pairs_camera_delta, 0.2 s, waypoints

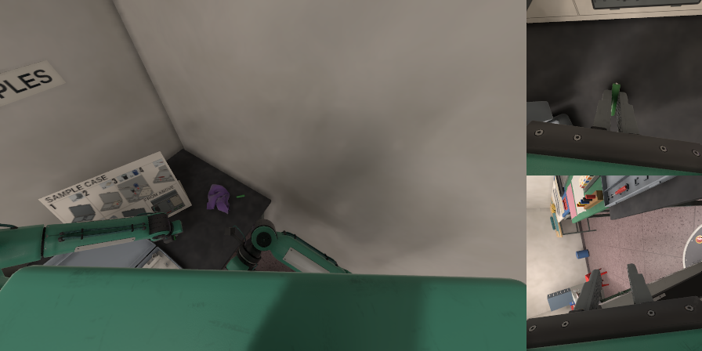R -123 332 508, -60 80 2, 24 15 96, 36. L -404 265 806, -17 44 88, 92 -25 31, 9. Base. Camera 819, 0 -60 -80

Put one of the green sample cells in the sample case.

R: position x=+0 y=+0 z=+0 rotation rx=+0.1 ry=+0.3 rz=-0.8 | L: position x=+20 y=-22 z=-46 grip=-9 | base forward=+0 left=+0 turn_left=+0.0
